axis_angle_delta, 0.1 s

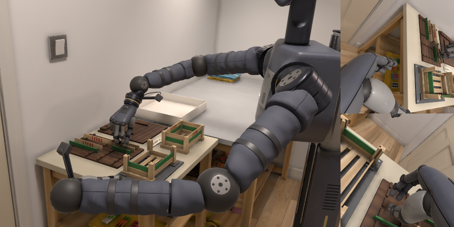R 590 -74 73, 2 6 -100, 38 92 6, 12, tips 15 33 124, 24 61 125, 7 60 125, -10 41 63, -22 40 57. L 567 279 112, -50 -83 -26, -81 33 49, 96, tips 15 12 123, 21 -106 124, 4 -106 125, -13 -107 122, -28 -104 102. Camera 314 1068 609, 9 -94 -34, -99 -11 4

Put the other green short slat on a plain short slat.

right position: 1.8 -3.1 -1.7; rotation: -0.01 0.02 1.00 0.5; gripper: 1.3; thumb: 0.0 0.0 0.0; index: 0.0 0.0 0.0; middle: 0.0 0.0 0.0; ring: 0.0 0.0 0.2; little: 0.0 0.0 0.1
left position: 0.0 0.0 0.0
